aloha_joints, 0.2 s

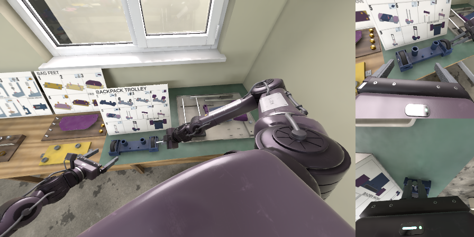R joints 63 58 -113 112 -8 -24 47, 429 -116 39, 43 43 -79, -88 41 -26, 13. L joints 32 75 -70 115 -12 -1 -123, 465 174 126, 51 -61 -60, -77 -64 0, 110. Torso joints 759. Base. Head -30 54. Camera 118 -36 710, 51 -29 -81, -50 -87 0
[0.558, 1.315, -1.221, 2.009, -0.203, -0.024, -2.140, 1.00, 1.097, 1.011, -1.968, 1.956, -0.143, -0.411, 0.822, 0.12, 0.759, 0.000, 0.000, 0.000, -0.525, 0.944]

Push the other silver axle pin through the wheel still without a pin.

[0.558, 1.315, -1.221, 2.009, -0.203, -0.024, -2.140, 1.00, 1.095, 0.996, -1.962, 1.952, -0.149, -0.420, 0.830, 0.00, 0.759, 0.000, 0.000, 0.000, -0.523, 0.944]
